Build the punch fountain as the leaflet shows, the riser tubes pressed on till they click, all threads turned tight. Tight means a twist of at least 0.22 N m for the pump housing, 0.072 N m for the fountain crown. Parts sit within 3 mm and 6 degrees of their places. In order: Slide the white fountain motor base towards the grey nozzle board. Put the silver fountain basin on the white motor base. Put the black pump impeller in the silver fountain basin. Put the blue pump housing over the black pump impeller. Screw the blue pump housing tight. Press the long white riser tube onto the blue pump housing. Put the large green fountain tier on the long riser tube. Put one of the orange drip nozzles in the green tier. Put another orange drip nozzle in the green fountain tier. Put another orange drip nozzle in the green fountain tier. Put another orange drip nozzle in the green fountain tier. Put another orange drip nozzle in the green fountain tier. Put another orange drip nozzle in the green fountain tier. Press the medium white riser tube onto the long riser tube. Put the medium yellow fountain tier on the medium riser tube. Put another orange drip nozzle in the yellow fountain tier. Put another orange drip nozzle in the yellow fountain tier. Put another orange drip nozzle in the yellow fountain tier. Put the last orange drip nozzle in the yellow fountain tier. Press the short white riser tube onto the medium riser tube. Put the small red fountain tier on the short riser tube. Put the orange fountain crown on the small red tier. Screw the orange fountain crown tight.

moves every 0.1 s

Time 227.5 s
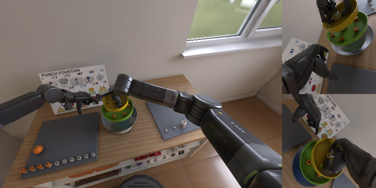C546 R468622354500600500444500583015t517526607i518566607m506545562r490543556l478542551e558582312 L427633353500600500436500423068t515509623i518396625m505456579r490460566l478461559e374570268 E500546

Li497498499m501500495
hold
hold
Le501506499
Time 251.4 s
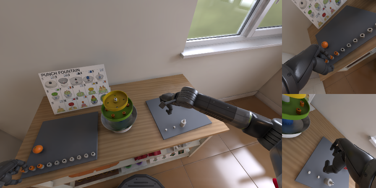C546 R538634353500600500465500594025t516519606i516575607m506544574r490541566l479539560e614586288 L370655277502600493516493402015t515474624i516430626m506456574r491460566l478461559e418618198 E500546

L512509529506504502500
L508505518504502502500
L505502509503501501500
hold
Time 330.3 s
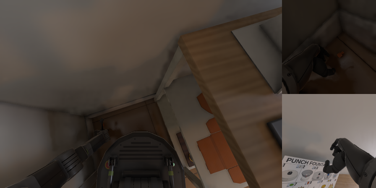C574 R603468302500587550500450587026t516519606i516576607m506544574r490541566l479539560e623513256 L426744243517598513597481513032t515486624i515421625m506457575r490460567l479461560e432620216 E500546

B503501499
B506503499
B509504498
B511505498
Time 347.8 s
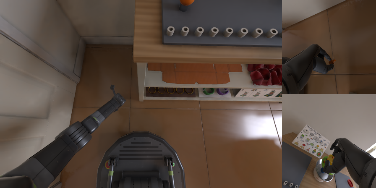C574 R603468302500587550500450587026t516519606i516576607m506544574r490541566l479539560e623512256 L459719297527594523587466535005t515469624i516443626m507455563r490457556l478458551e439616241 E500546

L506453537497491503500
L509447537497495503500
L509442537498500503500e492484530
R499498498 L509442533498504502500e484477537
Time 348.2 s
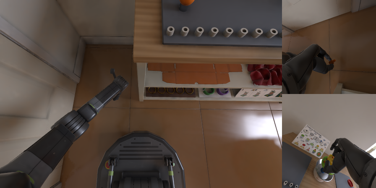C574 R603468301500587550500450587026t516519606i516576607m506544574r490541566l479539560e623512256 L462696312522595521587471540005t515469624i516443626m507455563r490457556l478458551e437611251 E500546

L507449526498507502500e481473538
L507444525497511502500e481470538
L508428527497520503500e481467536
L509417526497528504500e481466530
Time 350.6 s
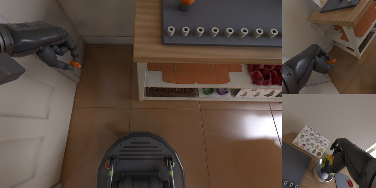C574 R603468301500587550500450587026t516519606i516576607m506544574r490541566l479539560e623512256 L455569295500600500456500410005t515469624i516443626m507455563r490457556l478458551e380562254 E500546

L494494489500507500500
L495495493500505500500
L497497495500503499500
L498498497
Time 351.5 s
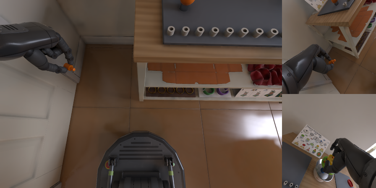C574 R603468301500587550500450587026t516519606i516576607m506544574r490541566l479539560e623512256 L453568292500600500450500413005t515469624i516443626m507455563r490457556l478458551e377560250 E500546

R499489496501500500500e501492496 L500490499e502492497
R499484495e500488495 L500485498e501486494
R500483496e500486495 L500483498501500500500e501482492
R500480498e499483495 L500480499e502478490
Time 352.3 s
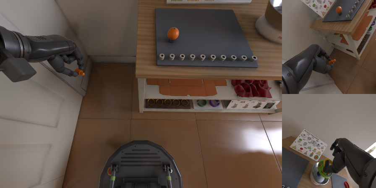C566 R603474314500586552500448586026t516519606i516576607m506544574r490541566l479539560e622521265 L453574306500600502450502413005t515469624i516443626m507455563r490457556l478458551e378568258 E500546

R500477500e499478493 L499477500501500500500e502475491
R500478499e499480493 L500479500e502477491
R500479499e500481493 L500480499e502477491
R499479499e499480493 L500479499e503477492
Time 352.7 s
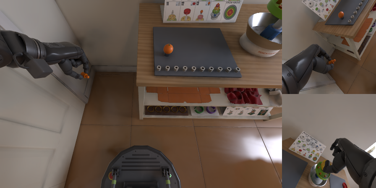C562 R603478322500586551500449586026t516519606i516576607m506544574r490541566l479539560e622525270 L453579314500600502450502413005t515469624i516443626m507455563r490457556l478458551e379571262 E500546

R499478499e499479493 L500478499e503477493
R499478499e499479493 L499478499e503477493
R500480499e499481493 L499479499e503478493
R500480499e499481493 L500480499e503478493
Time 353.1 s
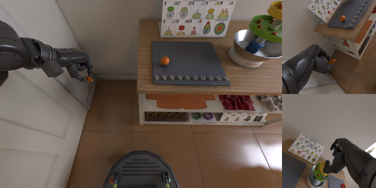C558 R603482329500586551500449586026t516519606i516576607m506544574r490541566l479539560e622528274 L453582321500600502450502413005t515469624i516443626m507455563r490457556l478458551e380573267 E500546

R500479500e499480493 L500480499e503477494
R499479500e499480494 L499480499e503478494
R499480499e498480495 L499479500500500500500e503479495
R499479499e498480495 L500480500e503479495
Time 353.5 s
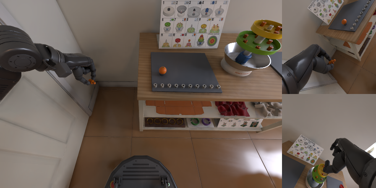C555 R603485336500586551500449586026t516519606i516576607m506544574r490541566l479539560e621531278 L453585328500600502450502413005t515469624i516443626m507455563r490457556l478458551e381575270 E500546

R500479500e499480495 L500480499e503478495
R500480500e499480494 L500479499e503478495
R500480499e499480495 L500479499e503478495
R499478499e498478496 L499478499e503478496
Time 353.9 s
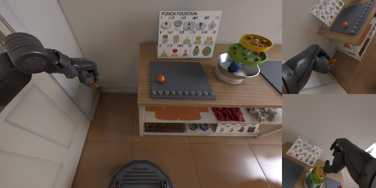C552 R603487342500586551500449586026t516519606i516576607m506544574r490541566l479539560e620533282 L453587334500600502450502413005t515469624i516443626m507455563r490457556l478458551e382576274 E500546

R499478500500500500500e497478496 L499479499500500500500e503478497
R499481500e498481496 L500482500e503480496
R500481500e499480496 L500481500e503479496
R500478499e498478496 L500478499500500500500e503478496
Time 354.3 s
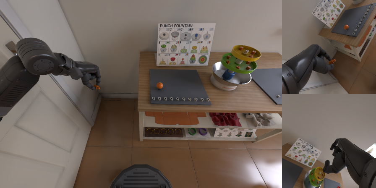C550 R603489347500586551500449586026t516519606i516576607m506544574r490541566l479539560e619535285 L453589339500600502450501413005t515469624i516443626m507455563r490457556l478458551e383578277 E500546

R500477499e498477497 L499477499e502477496
R499476499500500500500e497477497 L499476499e502477497
R499478500e497478498 L500478499e502478498
R499481500e498481498 L500481499e502480498
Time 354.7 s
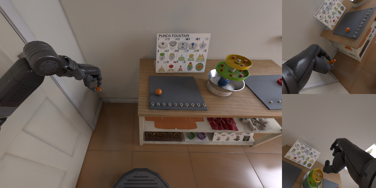C548 R602490352500586551500449586026t516519606i516576607m506544574r490541566l479539560e618535288 L453590343500600501450501413005t515469624i516443626m507455563r490457556l478458551e384578280 E500546

R500482500e499482498 L500482500e502482498
R500480500500500500500e498480498 L499480500500500500500e502481498
R499480500e498480499 L499480499e502481498
R499481499e498482499 L499482499e502482498
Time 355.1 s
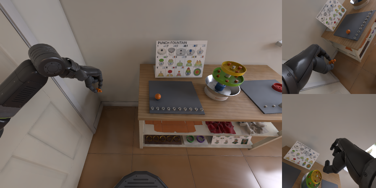C547 R602491355500586550500450586026t516519606i516576607m506544574r490541566l479539560e618536290 L453591346500600501450501413005t515469624i516443626m507455563r490457556l478458551e385579282 E500546

R499481499e498482500 L500482499e502482498
R500481499e498481500 L500481499e502481498
R500482500e499482499 L500481499e502481498
R499484500e500484499 L500484499499500500500e501482497
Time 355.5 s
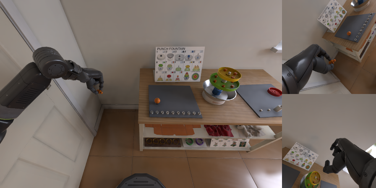C546 R603493357500586551500449586026t516519606i516576607m506544574r490541566l479539560e617538292 L453593348500600501450501413005t515469624i516443626m507455563r490457556l478458551e386580283 E500546

R499488499 L499488499e501487498
R500492499499500500500 L499493499e501493499
L500497499
L500497499
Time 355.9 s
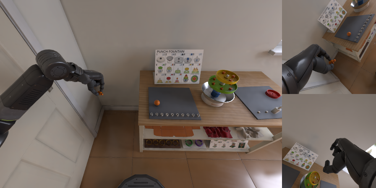C546 R603495358500587550500450587026t516519606i516576607m506544574r490541566l479539560e617538292 L453595348500600500450500413005t515469624i516443626m507455563r490457556l478458551e386581283 E500546

Li501508497
hold
hold
B500499500
B501496500
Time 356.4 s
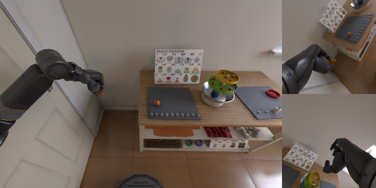C546 R603494358500587550500450587026t516519606i516576607m506544574r490541566l479539560e617537292 L453594348500600500450500413005t515468624i516442626m507455563r490457556l478458551e386580283 E500546

B502490500
B504484500
B505478500
B506472499
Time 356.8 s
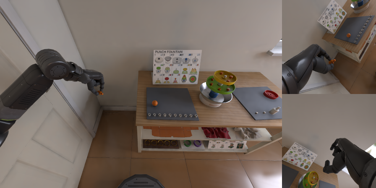C546 R603494358500587550500450587026t516519606i516576607m506544574r490541566l479539560e618537292 L454594348500600500450500413005t515468624i516442626m507455563r490457556l478458551e387580283 E500546

B507466499
B508462500
B510457500
B511452499
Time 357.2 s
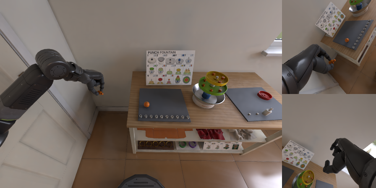C546 R603494358500587550500450587026t516519606i516576607m506544574r490541566l479539560e618537292 L453594348500600500450500413005t515468624i516442626m507455563r490457556l478458551e387580283 E500546

B511449499
B512445500
B513441500
B513438499
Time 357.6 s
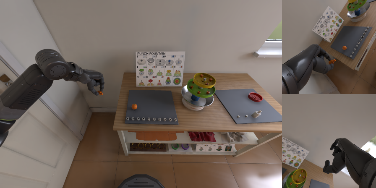C546 R603494358500587550500450587026t516519606i516576607m506544574r490541566l479539560e618537292 L453594348500600500450500413005t515468624i516442626m507455563r490457556l478458551e387580283 E500546

B514436499
B515434499
B515434499
B515433499
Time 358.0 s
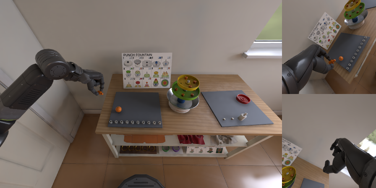C546 R603494358500587550500450587026t516519606i516576607m506544574r490541566l479539560e617537292 L453594348500600500450500413005t515468624i516442626m507455563r490457556l478458551e386580283 E500546

B515432499
B514433499
B514433499
B514435500
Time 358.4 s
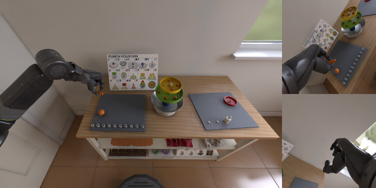C546 R603494358500587550500450587026t516519606i516576607m506544574r490541566l479539560e617537292 L453594348500600500450500413005t515468624i516442626m507455563r490457556l478458551e386580283 E500546

L499499499 B514437500
B514439499
B513442499
B512446499
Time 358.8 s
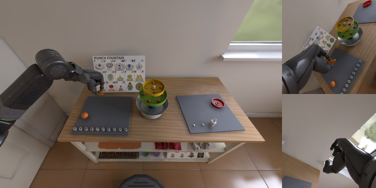C546 R603494358499587550500450587026t516519606i516576607m506544574r490541566l479539560e617537292 L453594348500600500450500413005t515468624i516442626m507455563r490457556l478458551e386580283 E500546

B511450500
B510454500
B509458500
B508464499
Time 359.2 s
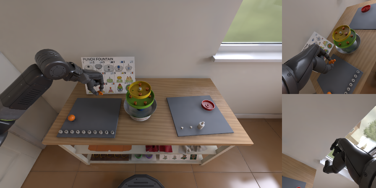C546 R602494358499587550500450587026t516519606i516576607m506544574r490541566l479539560e616537292 L453594348500600500450500413005t515468624i516442626m507455563r490457556l478458551e385580283 E500546

B507468499
B506474500
B504480500
B503486500
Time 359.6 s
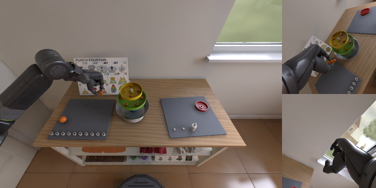C546 R602494358499587550500450587026t516519606i516576607m506544574r490541566l479539560e616537292 L453594348500600500450500413005t515468624i516442626m507455563r490457556l478458551e385580282 E500546

B502492500
hold
hold
hold
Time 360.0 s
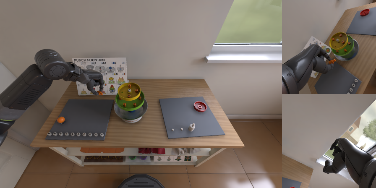C546 R602494358500587550500450587026t516519606i516576607m506544574r490541566l479539560e617537292 L453594348500600500450500413005t515468624i516442626m507455563r490457556l478458551e386580283 E500546

hold
hold
hold
hold
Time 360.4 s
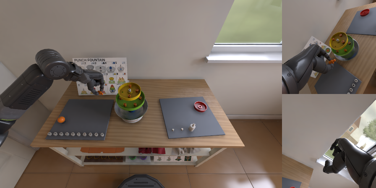C546 R603494358499587550500450587026t516519606i516576607m506544574r490541566l479539560e617537292 L453594348500600500450500413005t515468624i516442626m507455563r490457556l478458551e386580283 E500546

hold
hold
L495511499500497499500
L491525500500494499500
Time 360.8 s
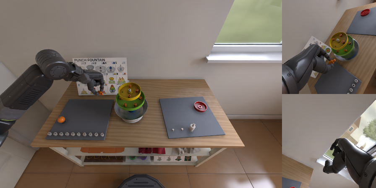C546 R603494358500587550500450587026t516519606i516576607m506544574r490541566l479539560e617537292 L453596348500600500451500413005t515468624i516442626m507455563r490457556l478458551e386581282 E500546

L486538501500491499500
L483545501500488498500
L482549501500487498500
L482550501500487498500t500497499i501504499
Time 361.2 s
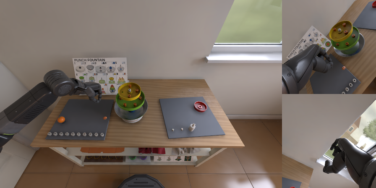C546 R603494358499587550500450587026t516519606i516576607m506544574r490541566l479539560e617537292 L446614349503600500466501406000t516461622i517449623m507455563r490457556l478458551e383587273 E500546

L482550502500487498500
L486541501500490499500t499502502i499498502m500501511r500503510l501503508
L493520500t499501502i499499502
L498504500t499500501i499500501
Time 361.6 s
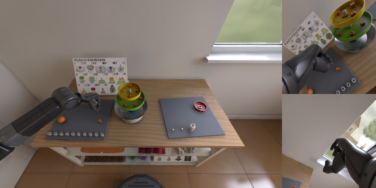C546 R603494358500587550500450587026t516519606i516576607m506544574r490541566l479539560e617537292 L441630350505600500479501402000t515463624i516447625m507457571r490460563l479461557e382592267 E500546

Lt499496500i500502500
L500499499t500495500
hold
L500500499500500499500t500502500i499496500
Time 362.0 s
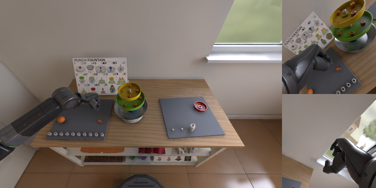C546 R603494358500587550500450587026t516519606i516576607m506544574r490541566l479539560e617537292 L441630350504600500479501402000t515460625i516447626m507456574r490460566l479461559e382592267 E500546

L497507500499502496500t500508500i499490500
L494515502497504493500t500512500i498484501
L491524503496506490500i499490500
L489529504495507487500
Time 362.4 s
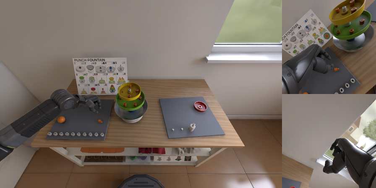C546 R603494358500587550500450587026t516519606i516576607m506544574r490541566l479539560e617537292 L439636351513599496474499404010t515470625i515434626m507456574r490460566l479461559e382592265 E500546

L487532504495508486500
L487533504495508486500
L487533505495507486500
L488532505495507486500
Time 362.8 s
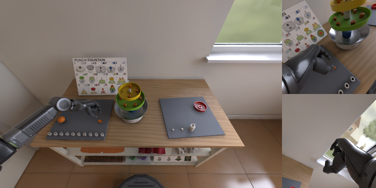C546 R603494358500587550500450587026t516519606i516576607m506544574r490541566l479539560e617537292 L435650353532594485463498407012t515472625i515435626m507456574r490460566l479461559e384596265 E500546

L490529504495507487500
L492525503496506489500
L494518502498505492500
L496511501499503495500
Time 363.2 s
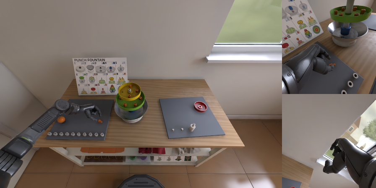C546 R603494358500587550500450587026t516519606i516576607m506544574r490541566l479539560e617537292 L432661354545586477455499411012t515472625i515435626m507456574r490460566l479461559e392602270 E500546

L498505500499502497500
hold
hold
hold
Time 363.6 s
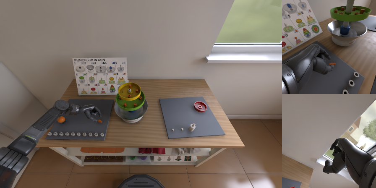C546 R603494358500587550500450587026t516519606i516576607m506544574r490541566l479539560e617537292 L431663354547585475453500412012t515472625i515435626m507456574r490460566l479461559e394603271 E500546

hold
hold
hold
L500499498
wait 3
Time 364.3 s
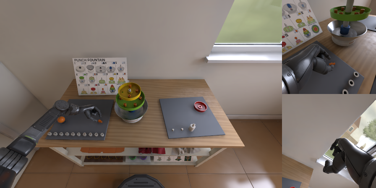C546 R603494358500587550500450587026t516519606i516576607m506544574r490541566l479539560e617537292 L431663354547585475453500412012t515472625i515435626m507456574r490460566l479461559e393603271 E500546

L499504498500497500500
L499509498500495500500
L500513497500496500500
L500514499501497500500
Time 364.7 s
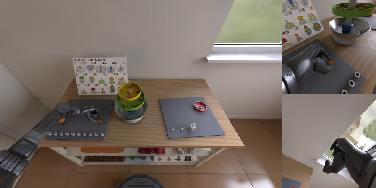C546 R603494358500587550500450587026t516519606i516576607m506544574r490541566l479539560e617537292 L431667353548585477458500409012t515472625i515435626m507456574r490460566l479461559e394604270 E500546

L500512499
L500508499t500496500i500504500
L500504499t500494500i500506500
L500502499t500494500i500507500
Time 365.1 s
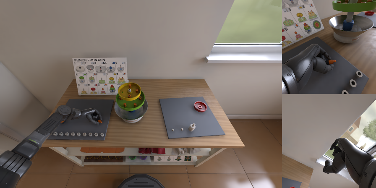C546 R603494358500587550500450587026t516519606i516576607m506544574r490541566l479539560e617537292 L431670353548585478459500409007t515469625i515439626m507456574r490460566l479461559e395606270 E500546

Lt500494500i501507500
Lt500497499i501503499
Lt500492497i501507497m500500499r500500499l500499499
Lt500489496i501510496m500500497r500500497l501500497
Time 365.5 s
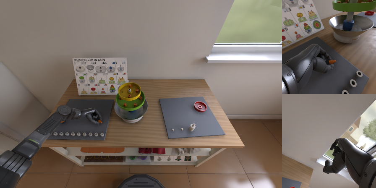C546 R603494358500587550500450587026t516519606i516576607m506544574r490541566l479539560e617537292 L431670353548585478459500409005t516469625i516441625m507456573r490460565l479461559e396606270 E500546

Li501509497
L500499500m500500497r500500497l501500497
L500498500m500500497r500500497l501500497
L500496500t500491498i501507498m500500497
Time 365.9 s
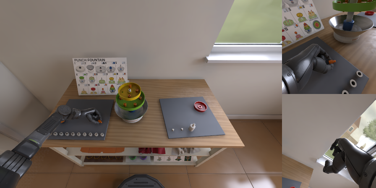C546 R603494358500587550500450587026t516519606i516576607m506544574r490541566l479539560e617537292 L431670354548585478459500409005t515468624i516441626m507456569r490460561l480461555e396606270 E500546

L500494499t501494499i501505499m500500497r500500497l500499498
L500493499i501504499m500500497r500499498
L500493499m500500499
L500494499i501505498r500499500l500499501
